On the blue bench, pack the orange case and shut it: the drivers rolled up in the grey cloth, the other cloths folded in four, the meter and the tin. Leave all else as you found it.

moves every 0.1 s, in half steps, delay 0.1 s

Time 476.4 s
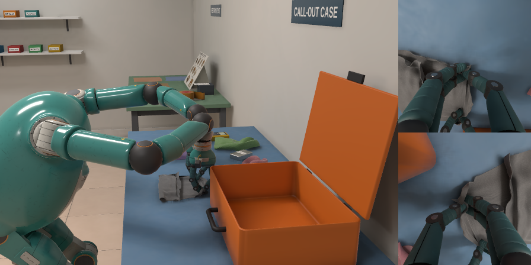C516 R501650603499600501402499517000t500495646i512506647m488507647e461600540 L497650635500600500599500513000t500504646i512495647m488495647e454583696

R496478498504496500500 L496480502
R496480498 L496480502
R496480496502496500500 L496480500502498502500
R496480496504496500500 L496482502
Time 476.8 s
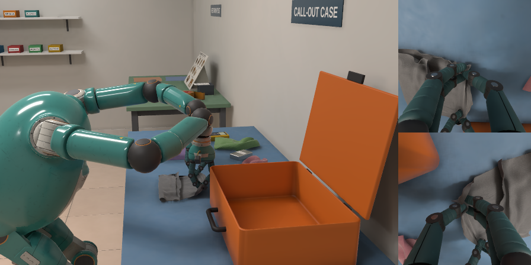C516 R501646603499600503401499515000t500495646i512506647m488507647e461598539 L496646636500600500599500513000t500504646i512495647m488495647e453581697

R496480496504496500500 L494482502500500500500
R490482495504496498500 L490482501500500498500
R486482495504496496500 L486482501500500496500
R482482493504494494500 L482480501500500494500
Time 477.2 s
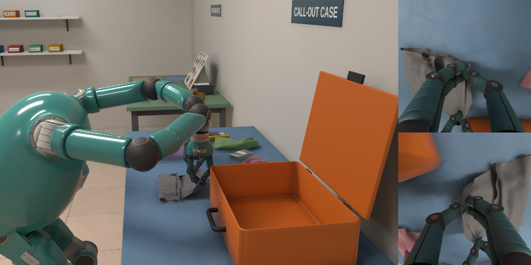C516 R499641602500600506401499511000t500495646i512506647m488507647e459596536 L495642636501600500599499514000t500504646i512495647m488495647e453579697

R482482493504494494500 L482480501502500494500
R482482493504494496500 L482482501502500496500
R483482491504494496500 L484482503502500496500
R485482491504496494500 L484482503500500494500
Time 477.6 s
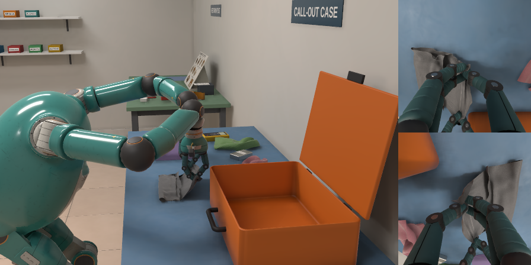C516 R495637601504599510400503506000t500495646i512506647m488507647e457594532 L491637635505600501599495513000t500504646i512495647m488495647e452575700

R483482491504496494500 L482482503500500494500
R478486493504494494500 L478486503502500494500
R477492491502494494500 L476492501502500494500
R477494491502494494500 L474496500502498496500
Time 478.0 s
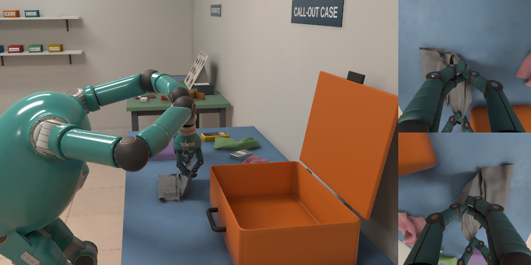C516 R491634600508599514400508502000t500495646i512506647m488507647e454593527 L486634635510600501599490513000t500504646i512495647m488495647e451571703

R475494490502494494500 L474496502502498496500
R475496490502496494500 L476494503502500494500
R475496490504496494500 L476494501502500494500
R474494492504494496500 L474496498502500494500t500478487
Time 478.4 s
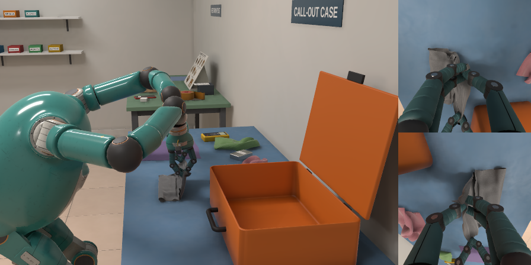C516 R486632599512598517401513498000t500495646i512506647m488507647e450591523 L481632635514599502598486513000t500503646i512495647m488496647e450569704

R474494492502494496500 L472498498502500496500
R476500495502496494500 L474502500502500496500
R476508495502496494500 L476506501500500494500
R478512495502496494500 L478510499500500494500
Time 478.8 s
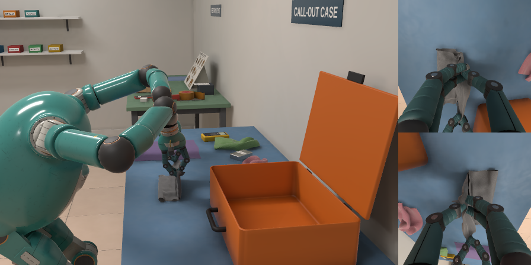C516 R480632598515597520402517495000t500495646i512506647m488507647e445590518 L476632634518598502597482513000t500503646i512495647m488496647e449567705

R478510495502496494500 L478512499502500494500e498492496
R478510495502496494500 L476512499502500494500e498492496
R478510495502496494500 L476510499e498492496
R476512495502498494500 L476512499500500496500
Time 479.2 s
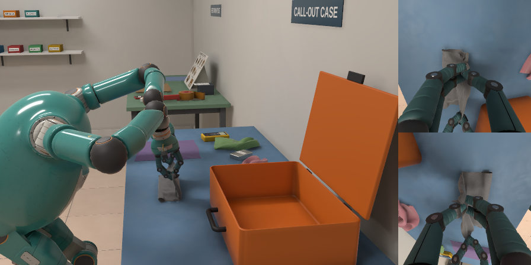C516 R475634597519596522403521492000t500495646i512506647m488507647e441589514 L471634633522597503597477513000t500503646i512495647m488496647e449565705

R478510495502498494500 L478512499500500494500
R486506495 L486508499
R496502498
hold
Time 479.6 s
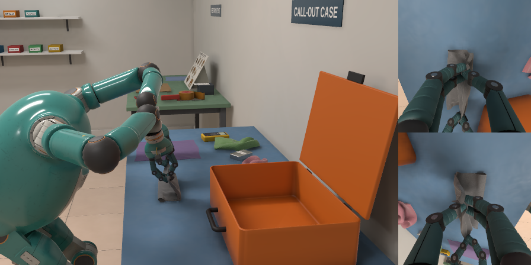C516 R472636597522595524404525491000t500495646i512506647m488507647e437588512 L467636633525597503596475513000t500503646i512495647m488496647e448564705

hold
hold
hold
hold
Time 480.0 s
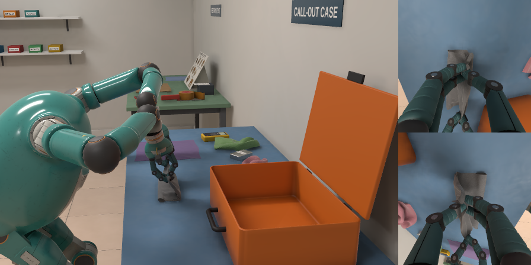C516 R472636597522595524404525491000t500495646i512506647m488507647e437588512 L467636633525597503596475513000t500503646i512495647m488496647e448564704

hold
hold
hold
hold
hold
